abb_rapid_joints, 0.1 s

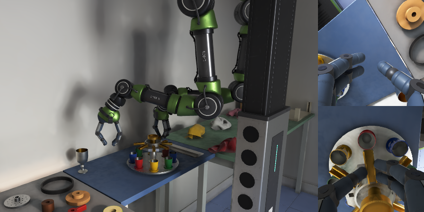R joints -43 -3 96 -28 -68 -130, 405 22 939, -5 0 -100, -100 4 5, 10, tips 0 -14 145, 12 13 146, -12 14 146. L joints 24 -16 118 -18 -67 -152, 382 388 1003, 0 0 -100, 64 77 0, 19, tips 0 19 145, 12 -17 146, -12 -18 147. Torso joints 819. Base. Camera -530 1118 1410, 64 -74 -21, -75 -66 1
T_ROB_R: MoveAbsJ [-42.8,-3.1,96.2,-27.7,-67.6,-130.4], vmax, fine, tool0;
T_ROB_R: g_MoveTo 10.3;
T_ROB_R: Set_thumb [0.0,-14.0,144.7];
T_ROB_R: Set_index [11.5,12.8,146.3];
T_ROB_R: Set_middle [-11.5,13.9,145.8];
T_ROB_L: MoveAbsJ [23.6,-15.6,118.0,-18.4,-66.5,-151.5], vmax, fine, tool0;
T_ROB_L: g_MoveTo 19.1;
T_ROB_L: Set_thumb [0.0,18.7,145.2];
T_ROB_L: Set_index [11.5,-17.4,146.5];
T_ROB_L: Set_middle [-11.5,-17.6,146.7];
Set_torso [819.3];
Set_base [0.0,0.0,0.0];

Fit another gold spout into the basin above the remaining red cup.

T_ROB_R: MoveAbsJ [-43.0,-2.9,95.9,-27.9,-67.8,-130.2], vmax, fine, tool0;
T_ROB_R: g_MoveTo 0.0;
T_ROB_R: Set_thumb [0.0,-4.4,140.7];
T_ROB_R: Set_index [11.5,3.1,142.5];
T_ROB_R: Set_middle [-11.5,6.2,143.1];
T_ROB_L: g_MoveTo 19.3;
T_ROB_L: Set_thumb [0.0,18.8,145.2];
T_ROB_L: Set_index [11.5,-17.6,146.4];
T_ROB_L: Set_middle [-11.5,-17.5,146.6];
